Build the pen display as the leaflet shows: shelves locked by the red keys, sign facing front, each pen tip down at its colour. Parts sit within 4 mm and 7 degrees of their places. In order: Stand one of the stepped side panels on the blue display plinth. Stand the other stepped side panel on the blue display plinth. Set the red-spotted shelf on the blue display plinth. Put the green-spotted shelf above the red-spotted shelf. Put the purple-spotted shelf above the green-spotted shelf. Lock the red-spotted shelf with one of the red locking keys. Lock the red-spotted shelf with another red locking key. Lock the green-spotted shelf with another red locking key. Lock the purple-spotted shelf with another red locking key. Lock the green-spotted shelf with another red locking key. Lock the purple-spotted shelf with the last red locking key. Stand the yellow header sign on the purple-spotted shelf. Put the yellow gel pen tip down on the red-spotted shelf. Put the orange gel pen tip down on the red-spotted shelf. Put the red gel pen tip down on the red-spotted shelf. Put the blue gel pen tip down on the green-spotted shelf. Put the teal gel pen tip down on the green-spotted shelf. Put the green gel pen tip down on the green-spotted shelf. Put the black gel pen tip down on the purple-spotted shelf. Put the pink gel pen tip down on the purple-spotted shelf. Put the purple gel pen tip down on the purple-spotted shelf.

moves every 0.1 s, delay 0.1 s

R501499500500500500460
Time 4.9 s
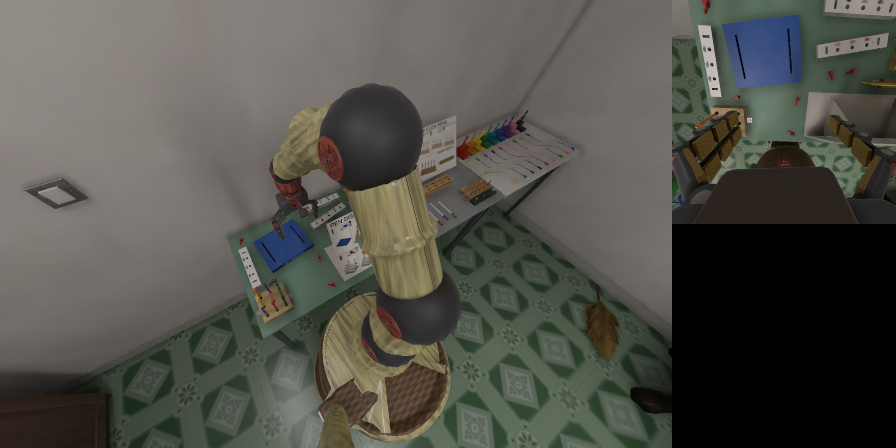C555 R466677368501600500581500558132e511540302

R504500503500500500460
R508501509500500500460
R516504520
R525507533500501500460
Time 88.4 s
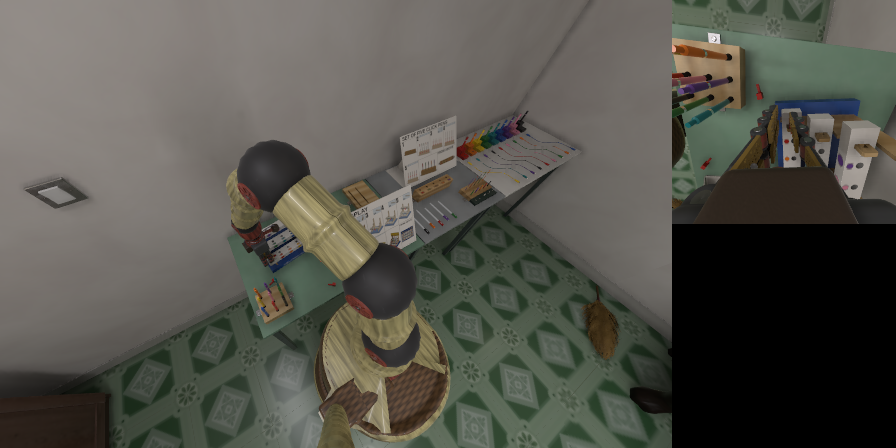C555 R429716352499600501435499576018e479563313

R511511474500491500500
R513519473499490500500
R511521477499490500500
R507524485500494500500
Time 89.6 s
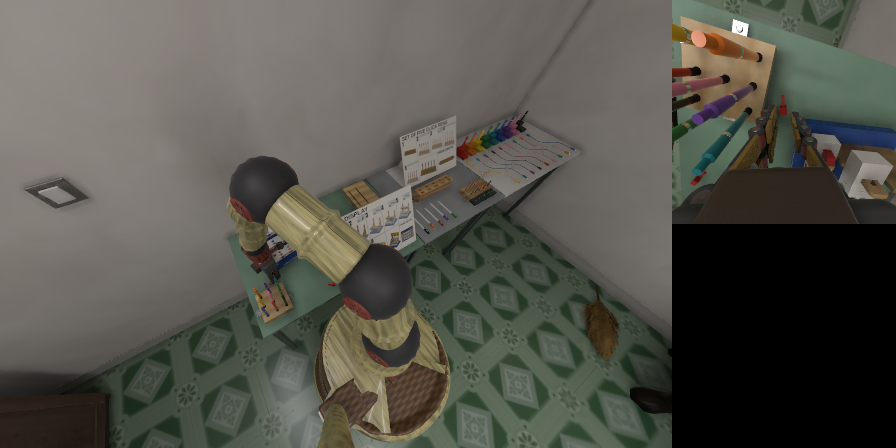C555 R434733341500600500425500566022e474570313

hold
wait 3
R501505500
R502511500500499500500
R502514500
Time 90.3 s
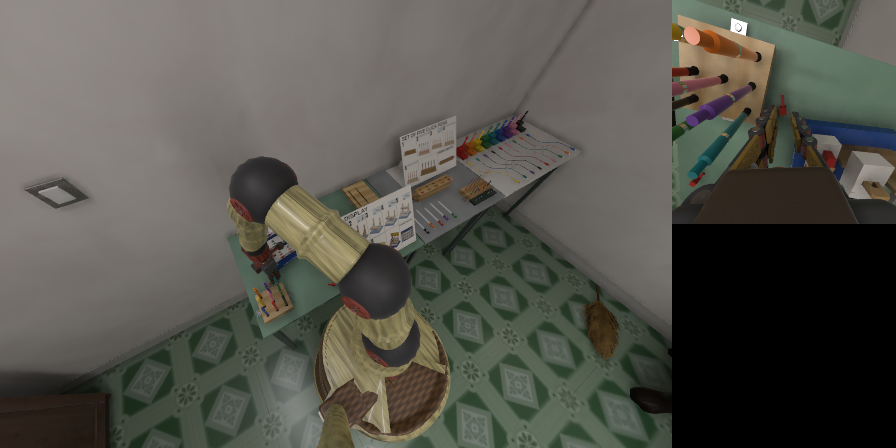C555 R434735341500600500425500566022e472572314

R502511500
R502506499
hold
hold
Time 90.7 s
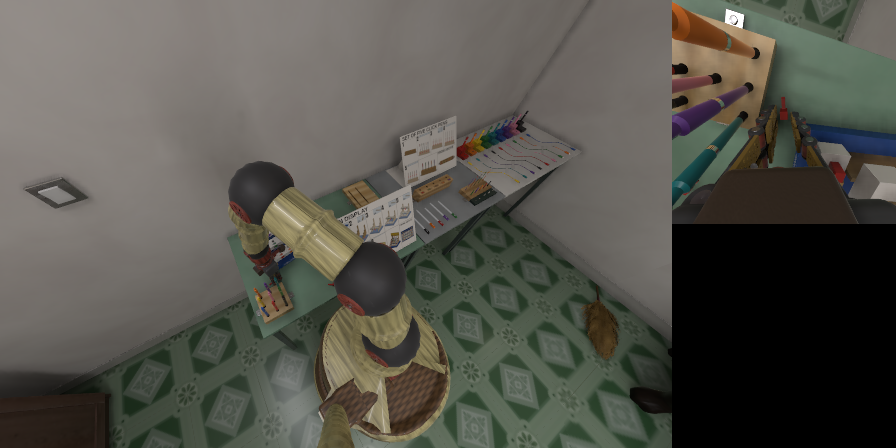C555 R435739340500600500424500565022e471574315

R502498500500500500478
hold
hold
hold
hold
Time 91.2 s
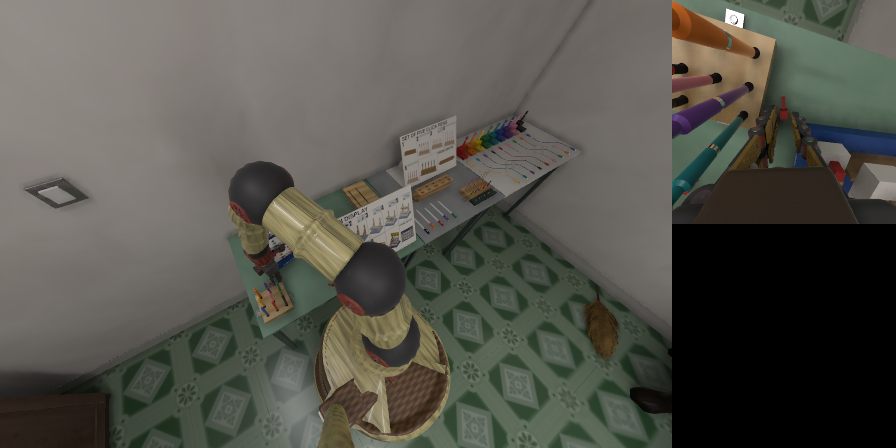C555 R435738341500600500424500565021e471574315

hold
hold
hold
hold
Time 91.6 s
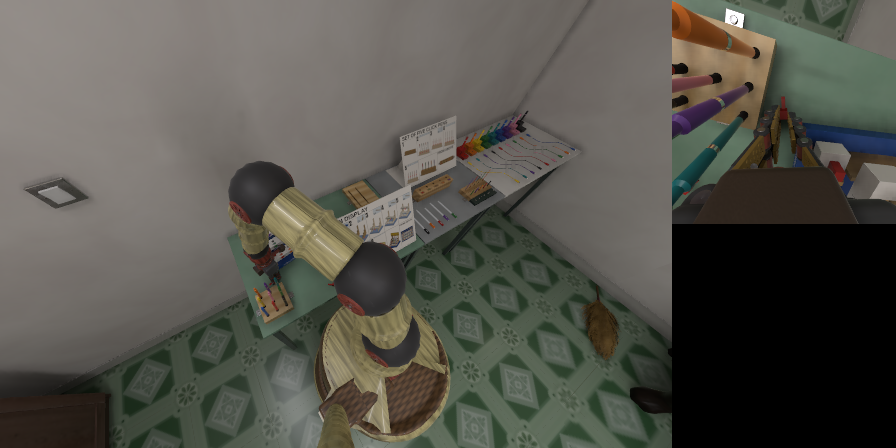C555 R435738341500600500424500565011e471574315

hold
hold
hold
R501492500
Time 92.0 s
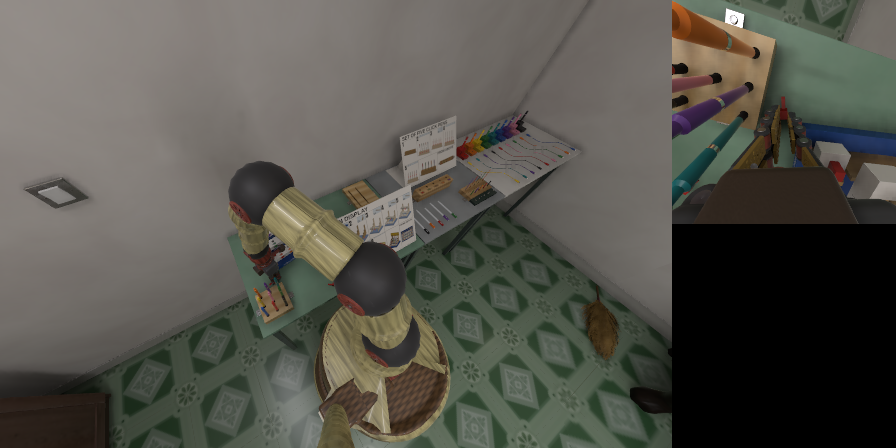C555 R435738341500600500424500565011e471574315

R501483500
R501470500
R503462500
R507463508
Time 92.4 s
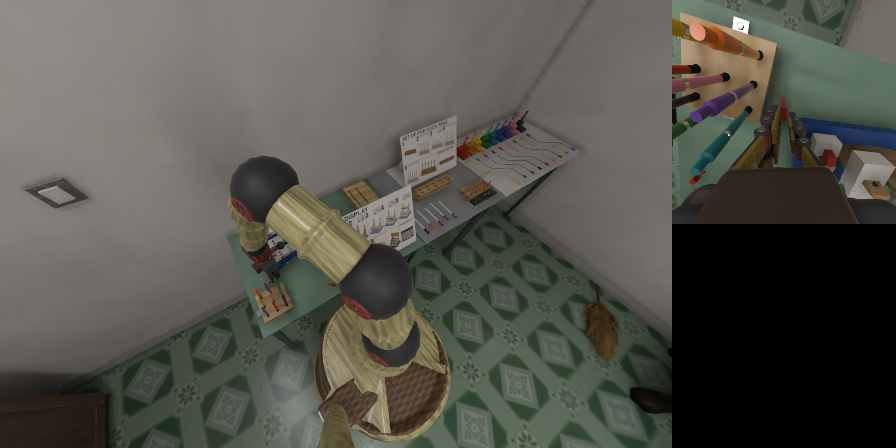C555 R435729341500600501424499565011e476567311

R514471517499502500500
R522481530499503500500
R529486540500504500500
R534489544500504499500
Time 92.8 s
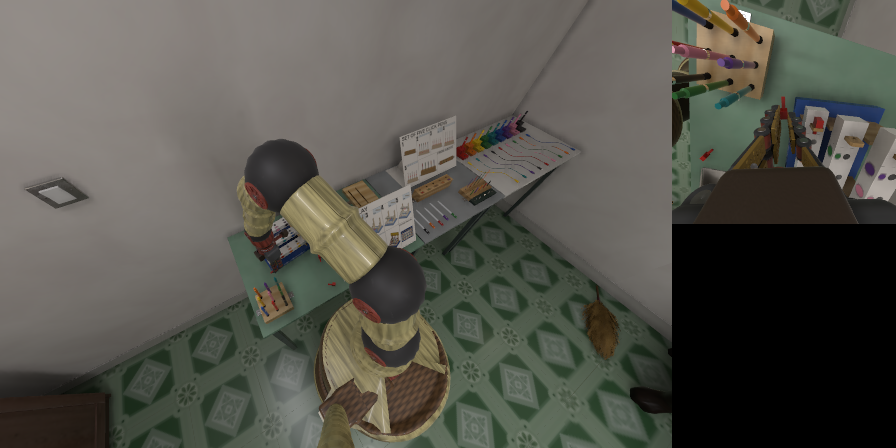C555 R442720351499600499426500568011e484562315

R535488545501505499500
R534488545501505499500
R534487546501505500500
R534488546501504500500
